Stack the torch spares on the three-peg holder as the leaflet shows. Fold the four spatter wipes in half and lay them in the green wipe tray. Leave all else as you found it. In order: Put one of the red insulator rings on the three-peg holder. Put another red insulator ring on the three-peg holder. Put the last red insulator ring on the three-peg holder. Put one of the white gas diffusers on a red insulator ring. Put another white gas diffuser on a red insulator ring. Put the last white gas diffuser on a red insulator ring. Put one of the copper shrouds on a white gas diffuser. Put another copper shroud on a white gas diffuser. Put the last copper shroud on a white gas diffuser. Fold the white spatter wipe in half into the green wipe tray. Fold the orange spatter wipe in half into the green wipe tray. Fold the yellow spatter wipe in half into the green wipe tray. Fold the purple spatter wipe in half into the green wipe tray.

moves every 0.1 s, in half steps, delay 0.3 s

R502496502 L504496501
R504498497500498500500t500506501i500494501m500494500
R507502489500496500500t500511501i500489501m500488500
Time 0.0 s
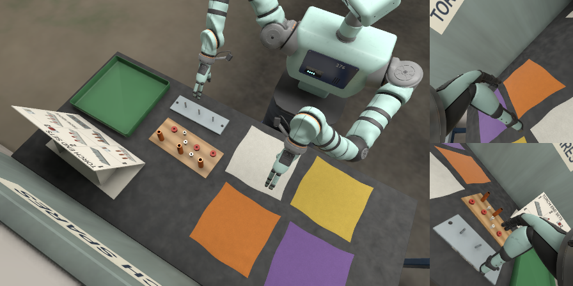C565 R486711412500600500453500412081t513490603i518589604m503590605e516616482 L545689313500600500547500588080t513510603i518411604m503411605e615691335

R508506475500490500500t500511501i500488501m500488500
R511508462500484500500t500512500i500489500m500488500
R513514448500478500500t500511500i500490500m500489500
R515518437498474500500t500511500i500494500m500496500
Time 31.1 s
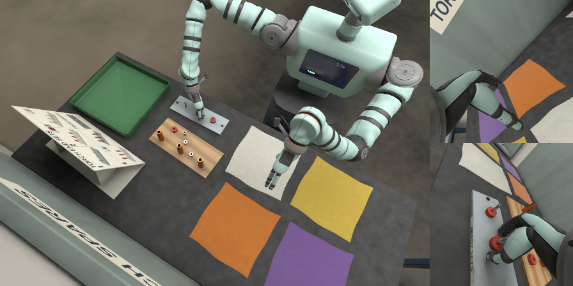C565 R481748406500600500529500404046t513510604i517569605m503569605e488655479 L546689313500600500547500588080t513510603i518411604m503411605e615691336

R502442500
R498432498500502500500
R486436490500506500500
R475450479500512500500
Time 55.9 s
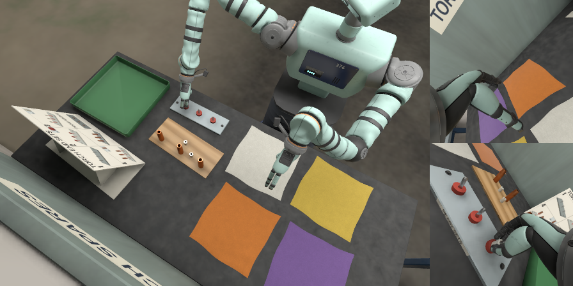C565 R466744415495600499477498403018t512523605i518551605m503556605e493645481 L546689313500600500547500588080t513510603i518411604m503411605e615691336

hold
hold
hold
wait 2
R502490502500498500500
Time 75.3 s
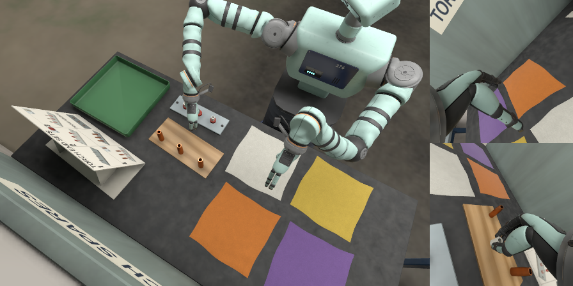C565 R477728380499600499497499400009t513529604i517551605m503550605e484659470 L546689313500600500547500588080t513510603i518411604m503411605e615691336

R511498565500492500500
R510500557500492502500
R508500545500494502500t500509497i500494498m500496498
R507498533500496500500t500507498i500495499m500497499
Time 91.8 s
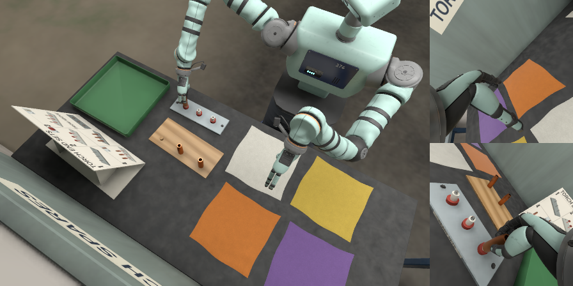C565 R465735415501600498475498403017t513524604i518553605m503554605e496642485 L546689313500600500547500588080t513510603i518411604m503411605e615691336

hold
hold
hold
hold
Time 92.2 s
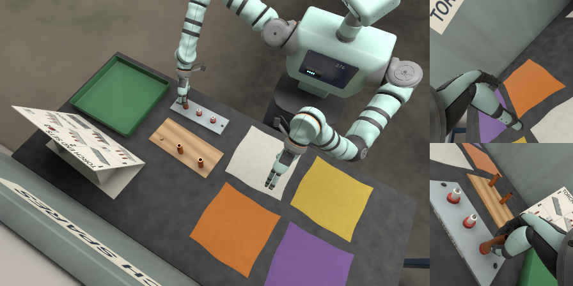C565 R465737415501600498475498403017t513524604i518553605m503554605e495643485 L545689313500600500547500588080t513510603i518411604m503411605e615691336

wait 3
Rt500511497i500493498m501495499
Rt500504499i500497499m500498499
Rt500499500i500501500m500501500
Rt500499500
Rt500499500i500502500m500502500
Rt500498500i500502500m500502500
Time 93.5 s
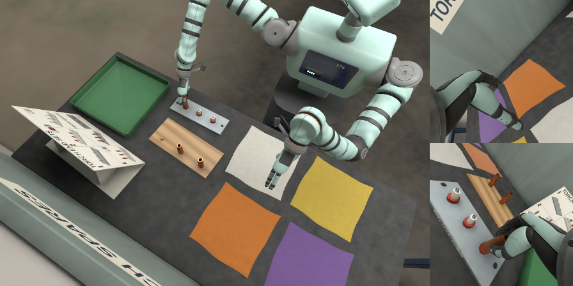C565 R465737415501600498475498403022t512522604i518556605m503557605e495643485 L546689313500600500547500588080t513510603i518411604m503411605e615691336

hold
hold
hold
hold
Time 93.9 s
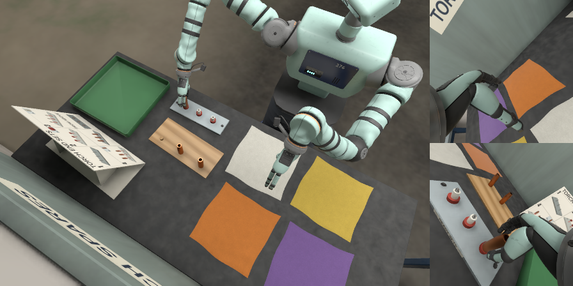C565 R465737415501600498475498403044t512511604i518568605m503568605e495643485 L546689313500600500547500588080t513510603i518411604m503411605e615691336

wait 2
R504490499
R504482499
R502474502500498500500
R502464502
R504452499502498502500
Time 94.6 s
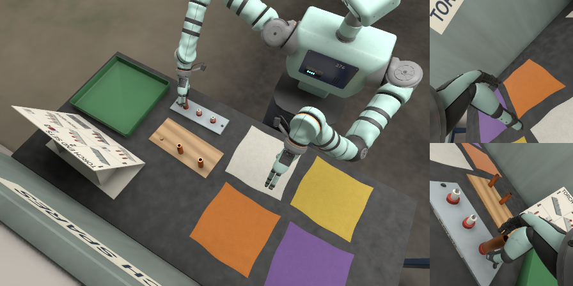C565 R465736415501600498475498403046t512510604i518568605m503568605e495642485 L545689313500600500547500588080t513510603i518411604m503411605e615691336

R504444497502496502500
R503442490502496502500
R503446477502494502500
R500462458500490500500
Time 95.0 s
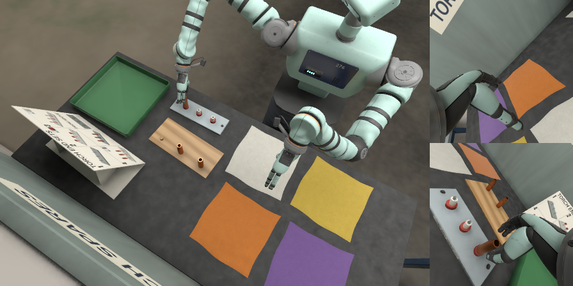C565 R465728415501600499477499403046t512510604i518568605m503568605e498638486 L545689313500600500547500588080t513510603i518411604m503411605e615691336

R497480440500488500500
R499494425500486500500
R498500417498486500500
R498500417498486500500
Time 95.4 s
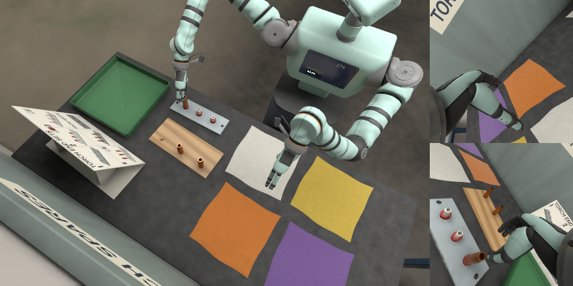C565 R464718408500600500483500401046t512510604i518568605m503568605e500636485 L546689313500600500547500588080t513510603i518411604m503411605e615691336

R500500417498486500500
R500502417498486502500
R500502417500488502500
R500502417500488500500
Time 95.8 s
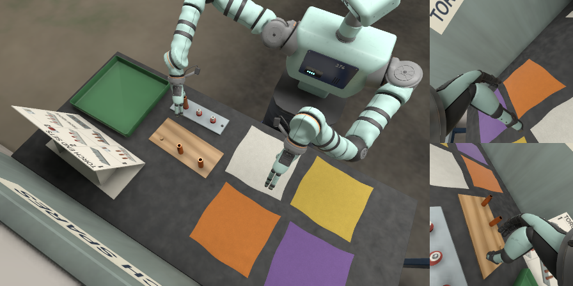C565 R463719390501600500494500400046t512510604i518568605m503568605e490648478 L545689313500600500547500588080t513510603i518411604m503411605e615691336

R498502417498486500500
R499508425498486502500
R501518437498486502500
R502534455
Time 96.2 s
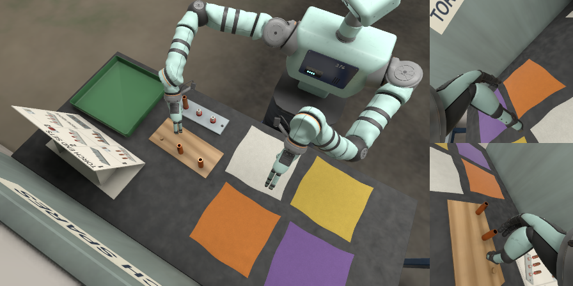C565 R462720371501600501504501400046t512510604i518568605m503568605e482663465 L546689313500600500547500588080t513510603i518411604m503411605e615691336

R503550475e499530464
R503554490
R502552498
R502544502
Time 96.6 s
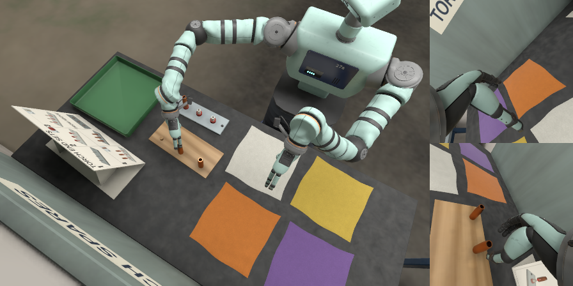C565 R462727358501600500512500401046t512510604i518568605m503568605e480673451 L545689313500600500547500588080t513510603i518411604m503411605e615691336

R503534504
R502522502
R504514501
R504504501
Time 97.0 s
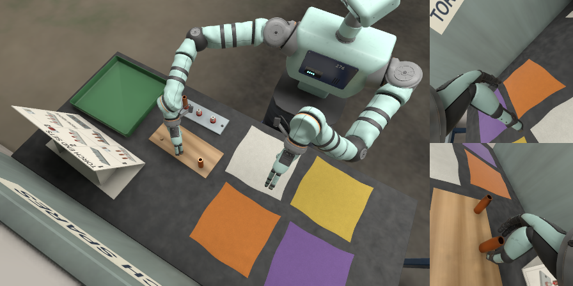C565 R462738358500600500512500401046t512510604i518568605m503568605e481679448 L545689313500600500547500588080t513510603i518411604m503411605e615691336

hold
hold
hold
hold
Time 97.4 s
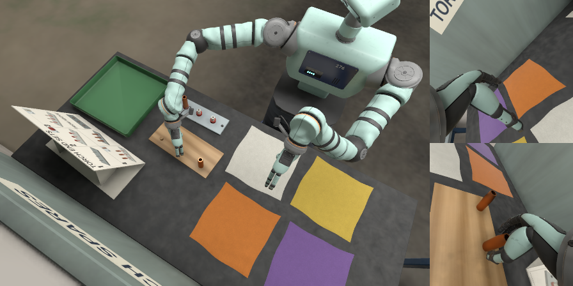C565 R462742358500600500511500401046t512510604i518568605m503568605e481681448 L546689313500600500547500588080t513510603i518411604m503411605e615691336

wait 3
Rt501506500i500495500m500495500
Rt501512500i500489500m500490500
Rt500513500i500488500m500488500
Rt500511500i500488500m500488500
Rt500501500i500499500m501500500
Rt501506499i499496499m500498500
Rt501511497i499493498m500498499
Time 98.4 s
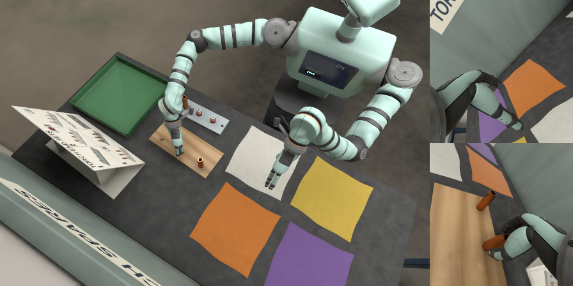C565 R462742358500600500511500401029t513519604i518560605m503560605e481681448 L545689313500600500547500588080t513510603i518411604m503411605e615691336

Rt501516495i499489497m500494498
Rt501511497i500491498
Rt501511497i500491498
Rt501511497
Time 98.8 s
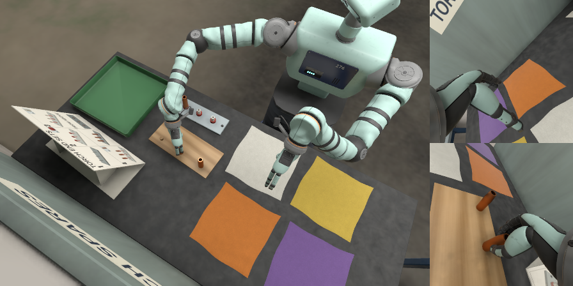C565 R462742358500600500511500401019t513524604i517555605m503556605e481681448 L545689313500600500547500588080t513510603i518411604m503411605e615691336

hold
Ri499491497
R502494502
R502488502t501513496
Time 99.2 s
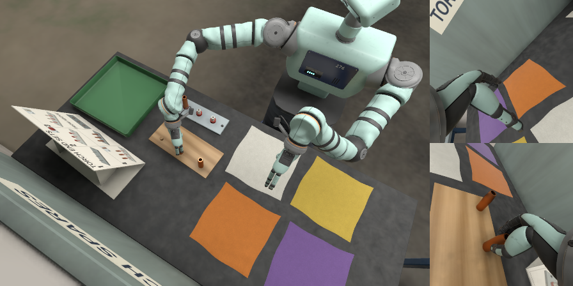C565 R462742358500600500511500401017t513525604i518554605m503555605e481681448 L545689313500600500547500588080t513510603i518411604m503411605e615691336

R504480499m500496499
R504474499t501514496i500491497
R504464501i500490497
R502454502
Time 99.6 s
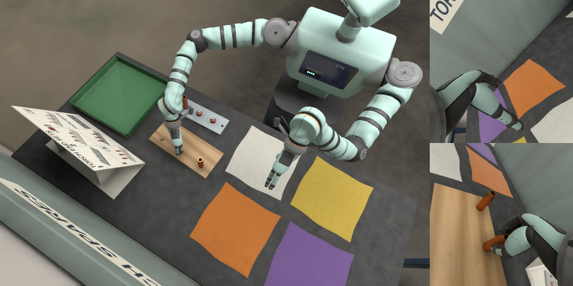C565 R462741358500600500511500401017t513525604i517554605m503555605e481681448 L545689313500600500547500588080t513510603i518411604m503411605e615691336

R503448504
R507446509
R511450519
R514460528
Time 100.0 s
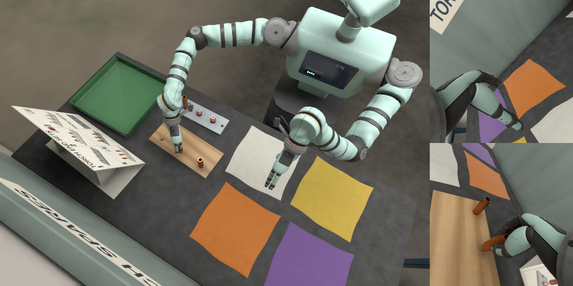C565 R462734358500600500511500401017t513525604i518554605m503555605e481677449 L545689313500600500547500588080t513510603i518411604m503411605e615691336

R518472540500502500500
R521484549500504498500
R524492557500504498500
R527498561500504500500
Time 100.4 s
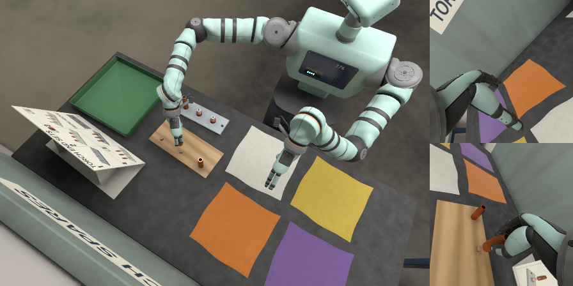C565 R463724361500600500511500401017t513525604i518554605m503555605e480671454 L545689313500600500547500588080t513510603i518411604m503411605e615691336

R527498563500504500500
R527498563500504498500
R527498563500504498500
R527500563500504500500
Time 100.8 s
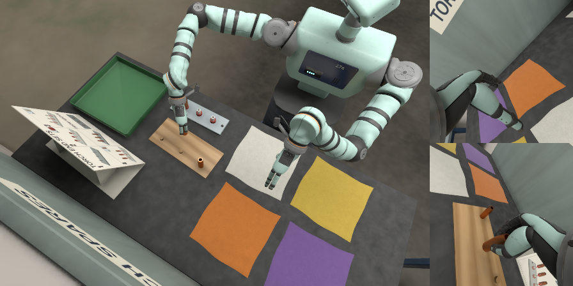C565 R468723373500600499508499400017t513525604i518554605m503555605e483663466 L545689313500600500547500588080t513510603i518411604m503411605e615691336

R527500561500506500500
R527498561
R525498559500504498500
R522498553
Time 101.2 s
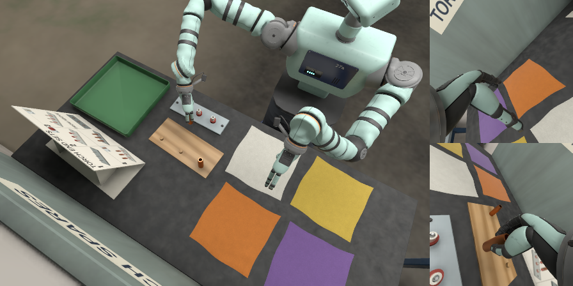C565 R473723387500600498505498400017t513525604i518554605m503555605e488652476 L545689313500600500547500588080t513510603i518411604m503411605e615691336

R518498544502502500500
R515498534502502500500
R512498527500502500500
R509496519
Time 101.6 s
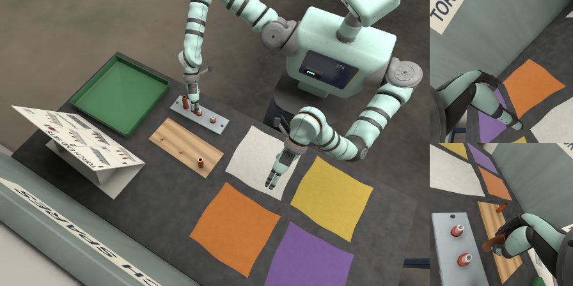C565 R478724400501600498501498400017t513525604i518554605m503555605e495640482 L546689313500600500547500588080t513510603i518411604m503411605e615691336

R508496513
hold
hold
hold
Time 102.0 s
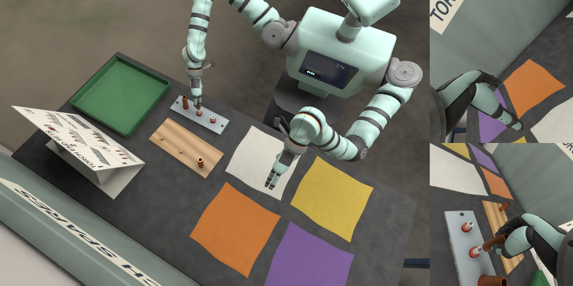C565 R481724406500600498500498400017t513525604i518554605m503555605e499636484 L546689313500600500547500588080t513510603i518411604m503411605e615691336

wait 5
R502498502
R504502501
R504504499
R502508500
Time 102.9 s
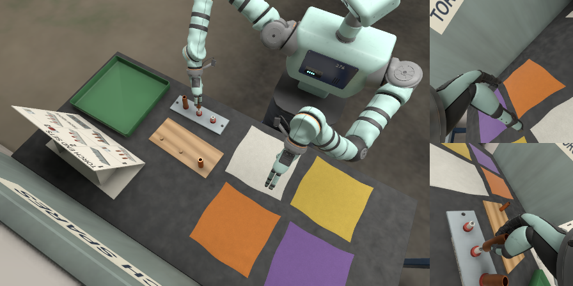C565 R481724406500600498500498400017t513525604i518554605m503555605e499635484 L546689313500600500547500588080t513510603i518411604m503411605e615691336

R502512502
R504514501
R504514501
R502516502
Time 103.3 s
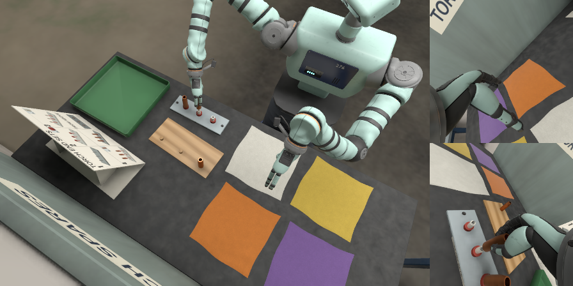C565 R481726406500600498500498400017t513525604i518554605m503555605e498637484 L546689313500600500547500588080t513510603i518411604m503411605e615691336

R502516502
R504514499
R504514501
R502514502
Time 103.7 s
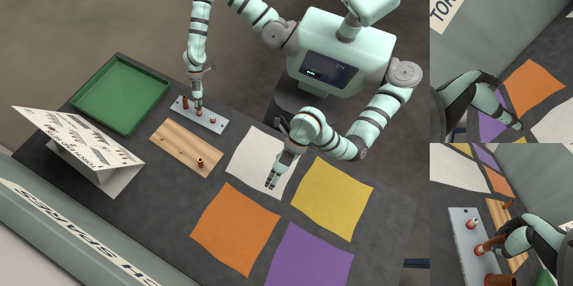C565 R481730406501600498500498400017t513525604i518554605m503555605e496639483 L546689313500600500547500588080t513510603i518411604m503411605e615691336

R502512500
R502510502
R502506502
R502502502
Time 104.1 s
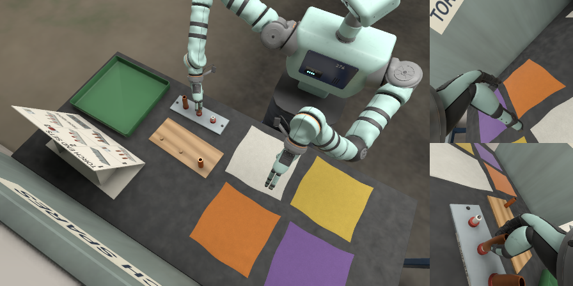C565 R481734406501600498500498400017t513525604i518554605m503555605e495641482 L546689313500600500547500588080t513510603i518411604m503411605e615691336

hold
hold
R504496499
hold
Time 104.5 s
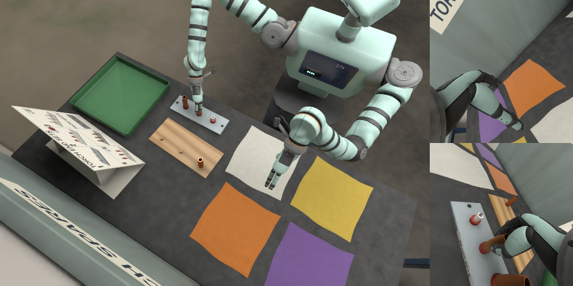C565 R481737406501600498500498400017t513525604i518554605m503555605e494643482 L545689313500600500547500588080t513510603i518411604m503411605e615691336

hold
R502496502t503513496m501495499
hold
Rt502511497i499492497m501496499
Rt500504499i499497499m500499499
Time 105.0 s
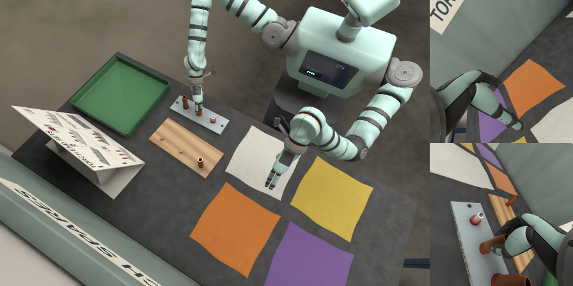C565 R481737406500600498500498400017t513525604i518554605m503555605e494643481 L546689313500600500547500588080t513510603i518411604m503411605e615691336

Rt499500500i500501500m499501500
Rt499499500m499502500
Rt499499500i500502500m500502500
Rt499498500i500502500m500503500
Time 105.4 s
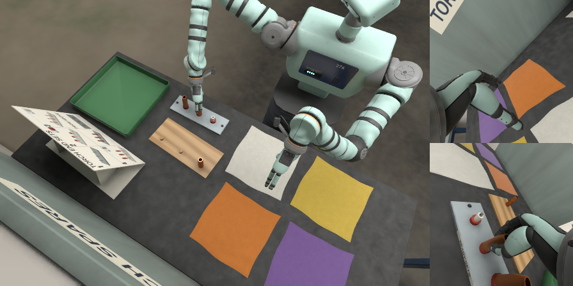C565 R481737406500600498500498400017t514525604i518554605m504555605e494643481 L546689313500600500547500588080t513510603i518411604m503411605e615691336

Rt499495500i500505500m500505500
Rt499489500i500510500m500510500
Rt500488500i500511500m500510500
hold
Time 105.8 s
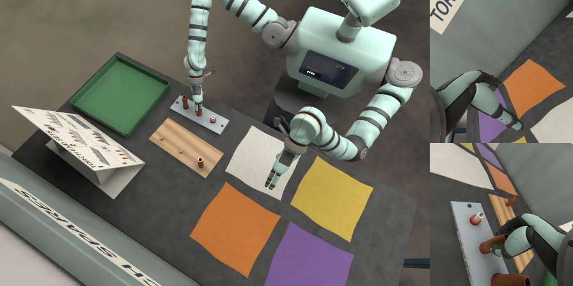C565 R481737406500600498500498400022t513523604i518556605m503557605e494643481 L546689313500600500547500588080t513510603i518411604m503411605e615691336

hold
hold
hold
hold
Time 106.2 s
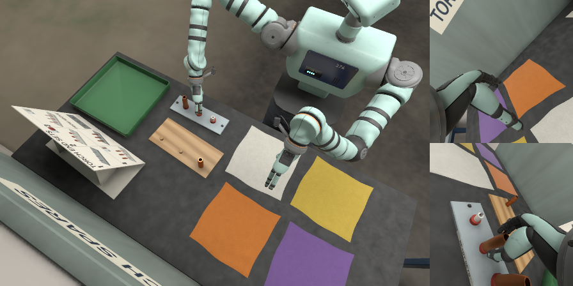C565 R481737406500600498500498400043t513512604i518567605m503568605e494643481 L546689313500600500547500588080t513510603i518411604m503411605e615691336

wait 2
R504490501
R504482501
R502474500502500500500
R502468500
R502456502
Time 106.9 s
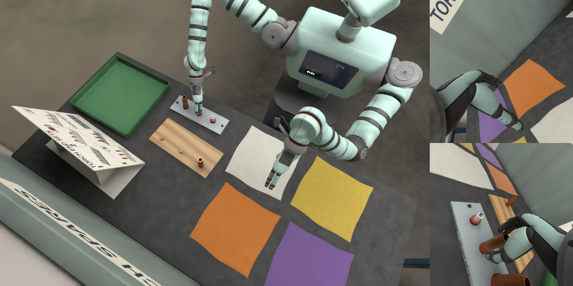C565 R481737406500600498500498400046t513510604i518568605m503569605e494643482 L546689313500600500547500588080t513510603i518411604m503411605e615691336

R504446499500498502500
R505444493
R503446481502498500500
R503460463502496500500
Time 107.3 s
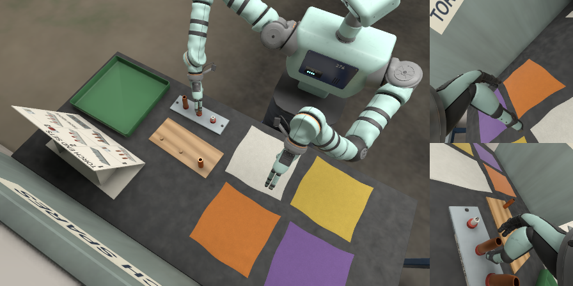C565 R481730406501600499500499400046t513510604i518568605m503569605e497638483 L545689313500600500547500588080t513510603i518411604m503411605e615691336

R504476443500494500500
R506490428500492500500
R507498420500492500500
R507502418498494500500
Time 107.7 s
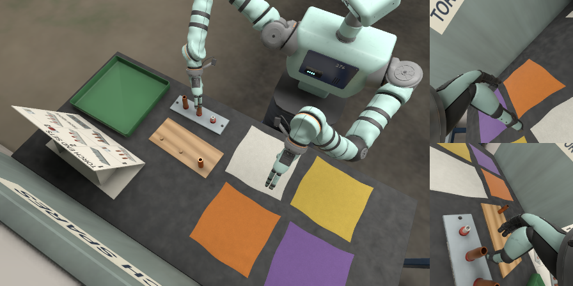C565 R481719402500600500502500400046t513510604i518568605m503569605e498635483 L546689313500600500547500588080t513510603i518411604m503411605e615691336

R508502418498494500500e454596450
R510500416498492500500
R510500416498492502500
R508502418498494502500
